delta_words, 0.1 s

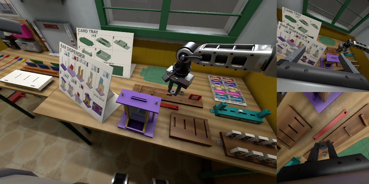R 176 401 356, 0 100 1, -74 0 68, 27. L -278 79 238, 50 50 71, 87 -24 -44, 110. Base. Camera 525, 0 75 66, 100 0 0

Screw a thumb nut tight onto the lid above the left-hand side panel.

R left 41 up 27 near 12 cw 3 close 10 L right 0 B500500500
